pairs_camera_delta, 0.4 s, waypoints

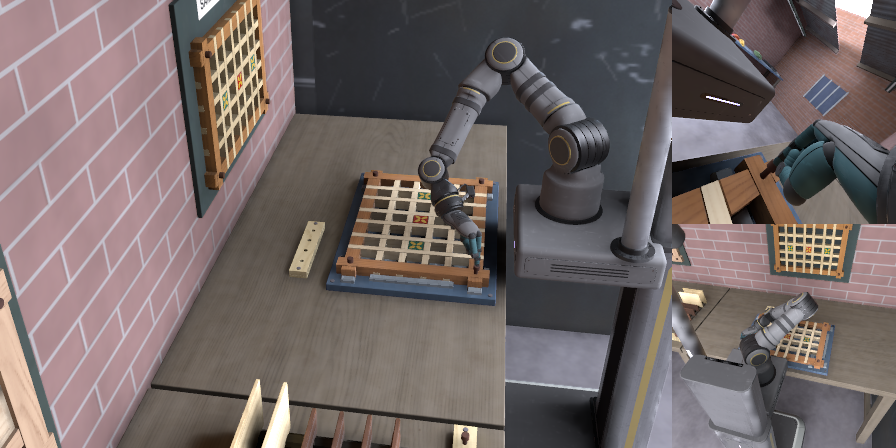R 304 80 1747, 22 94 26, 30 19 -94, 0, tips 18 37 68, 13 46 106, 5 37 63. Base. Camera 1072, -2 -84 -54

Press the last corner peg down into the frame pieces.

position x=+0 y=+10 z=+7 rotation rx=+0.4 ry=+0.0 rz=+0.3 thumb thumb_x=+0 thumb_y=+0 thumb_z=+0 index index_x=+2 index_y=-10 index_z=-3 middle middle_x=+0 middle_y=+0 middle_z=+0 | base forward=+0 left=+0 turn_left=+0.0
